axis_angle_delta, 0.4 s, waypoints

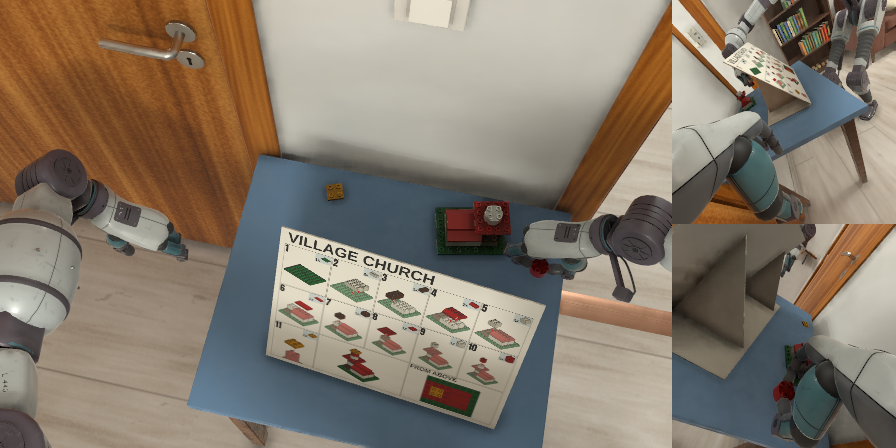R 603 -315 56, 0 1 -100, 61 80 1, 12, tips 24 34 133, 28 80 135, 9 54 81. L 810 339 96, 0 0 -100, 40 92 0, 50, tips 21 -10 153, 21 -106 155, 9 -54 93. Base. Camera 227 138 1449, 37 -8 -93, -28 -96 -2

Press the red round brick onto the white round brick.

right position: 6.4 3.0 6.6; rotation: 0.00 0.04 -1.00 5.0; gripper: 0.0; thumb: 0.2 1.4 -0.6; index: 0.1 -1.7 -0.8; middle: 0.0 0.2 -0.3
left position: 0.0 0.0 0.0; gripper: 5.0; thumb: 0.0 0.0 0.0; index: 0.0 0.0 0.0; middle: 0.0 0.0 -0.1
base: 0.0 0.0 0.0
